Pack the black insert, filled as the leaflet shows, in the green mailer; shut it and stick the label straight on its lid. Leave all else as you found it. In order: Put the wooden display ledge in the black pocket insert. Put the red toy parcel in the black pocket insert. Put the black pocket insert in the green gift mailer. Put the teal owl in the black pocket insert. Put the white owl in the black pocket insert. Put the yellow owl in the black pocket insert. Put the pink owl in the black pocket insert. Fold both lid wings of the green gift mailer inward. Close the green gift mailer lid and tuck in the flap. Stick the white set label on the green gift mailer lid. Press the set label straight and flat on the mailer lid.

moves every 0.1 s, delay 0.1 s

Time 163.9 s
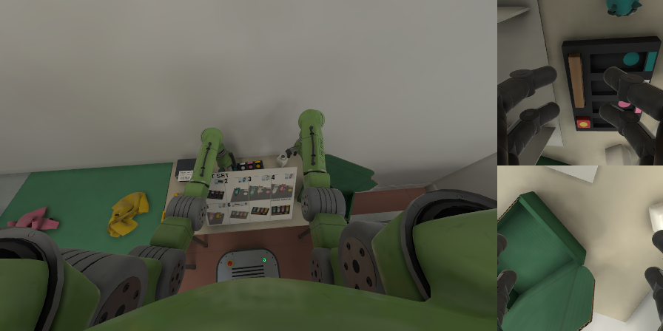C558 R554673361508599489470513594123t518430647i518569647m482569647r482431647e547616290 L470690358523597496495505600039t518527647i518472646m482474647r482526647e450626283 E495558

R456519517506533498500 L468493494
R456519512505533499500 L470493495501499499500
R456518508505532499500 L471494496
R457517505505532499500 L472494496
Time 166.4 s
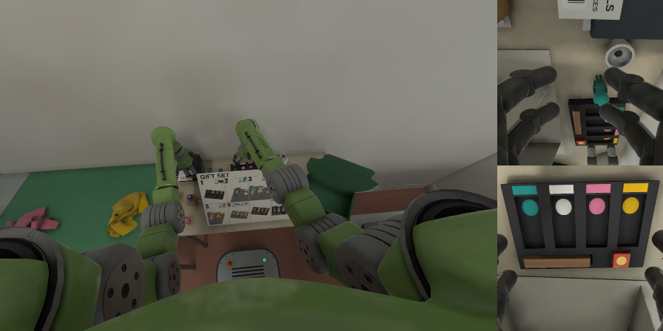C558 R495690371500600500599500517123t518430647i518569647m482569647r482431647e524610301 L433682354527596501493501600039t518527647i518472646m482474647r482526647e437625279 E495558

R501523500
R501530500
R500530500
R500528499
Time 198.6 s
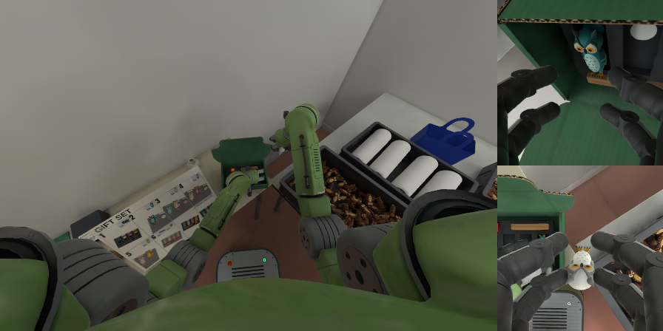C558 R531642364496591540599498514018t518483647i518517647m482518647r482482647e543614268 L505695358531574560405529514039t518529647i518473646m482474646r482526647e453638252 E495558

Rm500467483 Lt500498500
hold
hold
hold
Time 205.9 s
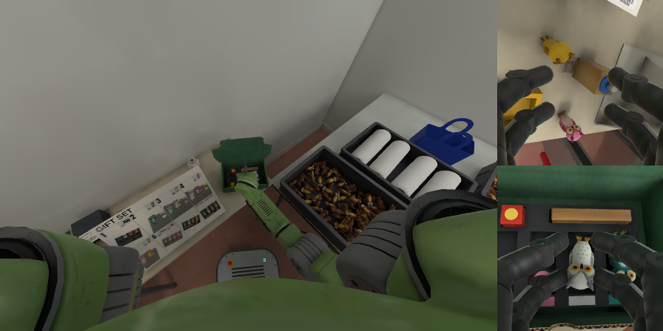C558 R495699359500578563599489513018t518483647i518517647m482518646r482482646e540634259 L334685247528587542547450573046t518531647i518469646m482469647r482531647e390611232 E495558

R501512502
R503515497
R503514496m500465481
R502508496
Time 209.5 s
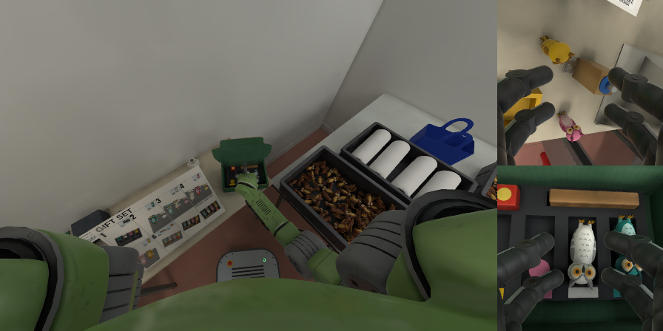C558 R495705359500578563599489513042t518471647i518529647m482528647r482475645e539636260 L334685247528587542547450573046t518531647i518469646m482469647r482531647e390611232 E495558

Rr500489502
Rr500489502
hold
hold
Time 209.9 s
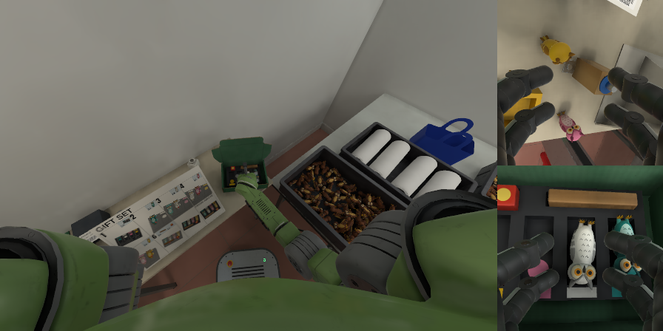C558 R495705359500578563599489513042t518471647i518529647m482529647r482472646e539636260 L334685247528587542547450573046t518531647i518469646m482469647r482531647e390611232 E495558

hold
R501494499
R501486499
R501479497r500499501
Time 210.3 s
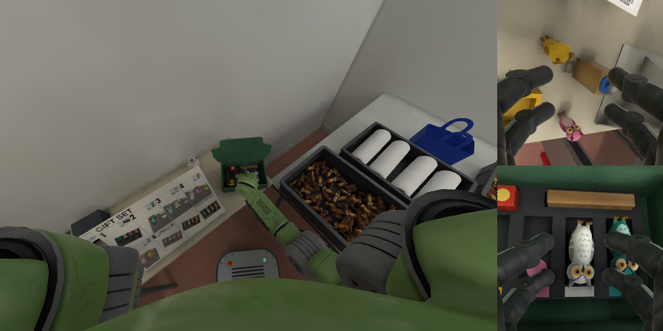C558 R495702358500578562599489513042t518471647i518529647m482529647r482464647e540635259 L334685247528587542547450573046t518531647i518469646m482469647r482531647e390611231 E495558

R502479495r500505500
R502486496r500507499
hold
R501499500
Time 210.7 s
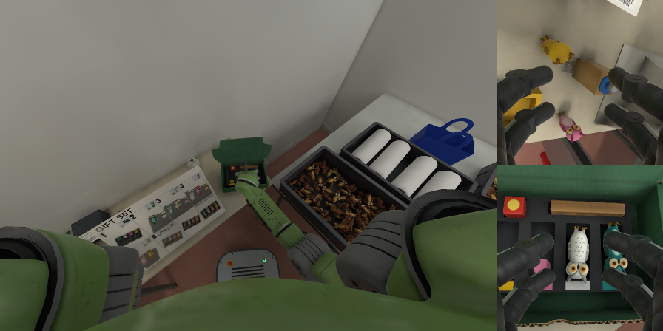C558 R495696357500578562599489513042t518471647i518529647m482529647r482469647e541634257 L334685247528587542547450573046t518531647i518469646m482469647r482531647e390611232 E495558

hold
Rr500501500
hold
R502500500
R503500500
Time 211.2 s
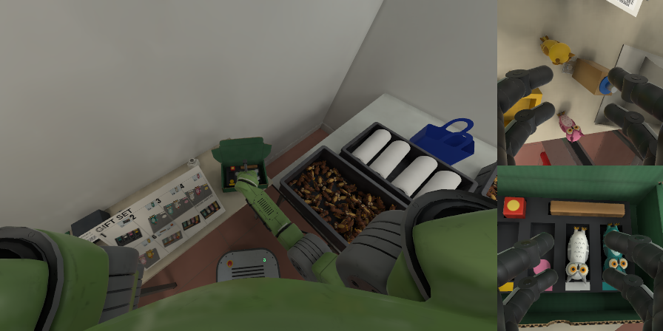C558 R495696357500578562599489513042t518471647i518529647m482529647r482471647e541634257 L334685247528587542547450573046t518531647i518469646m482469647r482531647e390611231 E495558

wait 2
R501500500
hold
L501503500
L503516502
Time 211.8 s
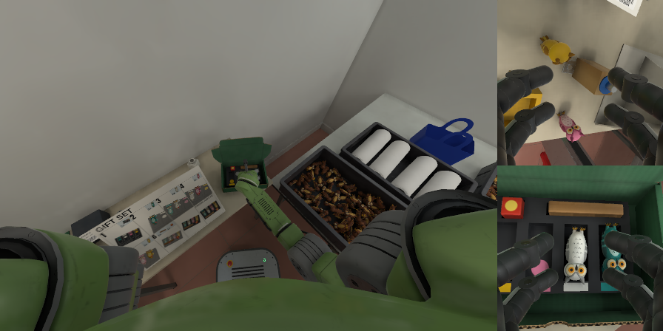C558 R496697357500578562599489513042t518471647i518529647m482529647r482471647e541634257 L334686247528587542547450573046t518531647i518469646m482469647r482531647e390611232 E495558

L504527503
L504529504
L503525503
L504522503500500501500
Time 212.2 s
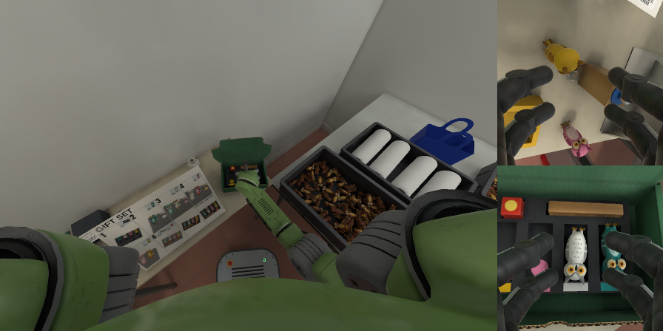C558 R496697357500578562599489513042t518471647i518529647m482529647r482471647e541634257 L334696248528586542547450573046t518531647i518469646m482469647r482531647e388615232 E495558

L503518502
L502509501
hold
hold
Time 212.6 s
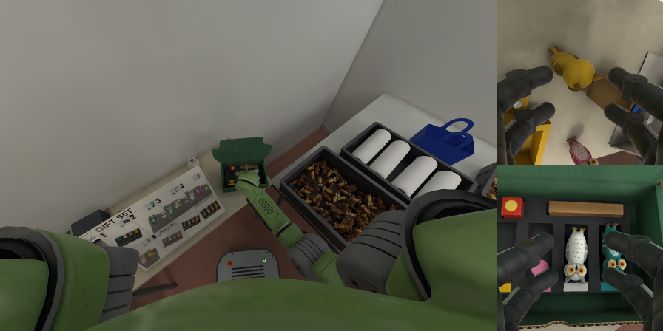C558 R496697357500578562599489513042t518471647i518529647m482529647r482471647e541634257 L335702249528586542547450572046t518531647i518469646m482469647r482531647e388617232 E495558

hold
hold
L502499500
hold
L502499500
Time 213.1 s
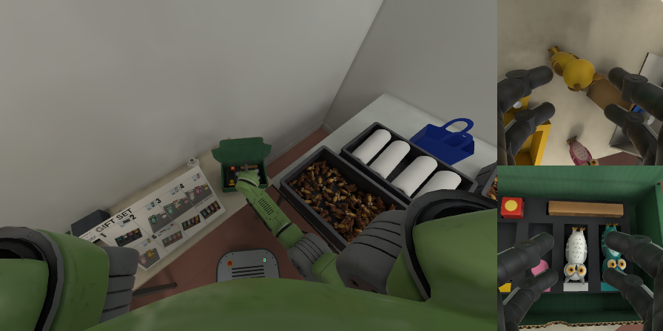C558 R496697357500578562599489513042t518471647i518529647m482529647r482471647e541634257 L335702249528587542547450573046t518531647i518469646m482469647r482531647e389617232 E495558

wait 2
Lt500499500i500501500m500501500r500499500
Lt500493500i500506500m500507500r500493500
Lt500488500i500512500m500512500r500488500
Lt500488500i500512500m500512500r500488500
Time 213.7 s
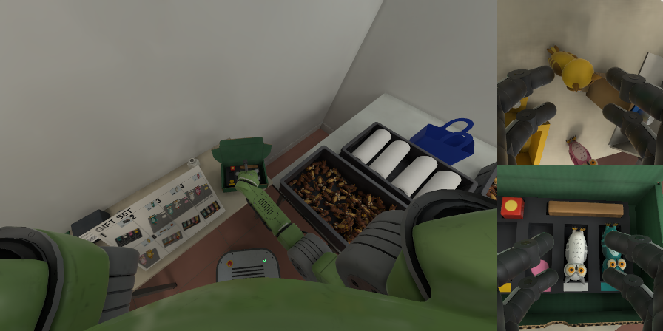C558 R496697357500578562599489513042t518471647i518529647m482529647r482471647e541634257 L335702249528587542547450573035t518524647i518474647m482474647r482526647e389617232 E495558

Lt500494498i500508498m500508498r500492498
Lt500499500i500501500m500501500r500499500
Lt500497499i500504499m500503499r500496499
Lt500483494i500523491m500522491r500478491
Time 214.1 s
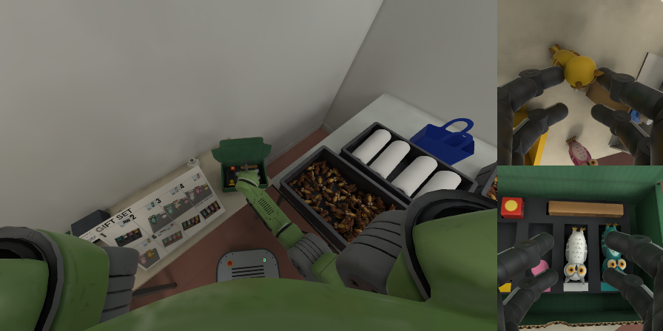C558 R496697357500578562599489513042t518471647i518529647m482529647r482471647e541634257 L335702249528587542547450573024t518519646i518479646m482481646r482519646e389617232 E495558

Lt500470485i500540478m500539478r500461478
Lt500467481i500546470m500540473r500461473
Lt500473485i500540477m500524485r500476485
Lt500478490i500534483m500518491r500482491
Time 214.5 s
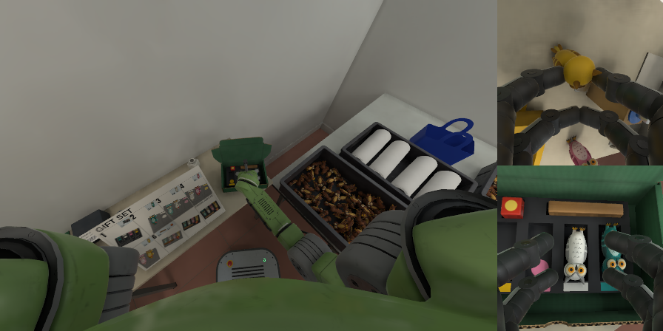C558 R496697358500578562599489513042t518471647i518529647m482529647r482471647e541634257 L335702249527587542547450573019t518516645i518481646m482495641r482505641e388617232 E495558

Lt500482492i500529487m500513494r500487494
Lt500484494i500525490m500510496r500490496
Lt500487495i500522492m500507497r500493497
Lt500489496i500517494m500503499r500497499
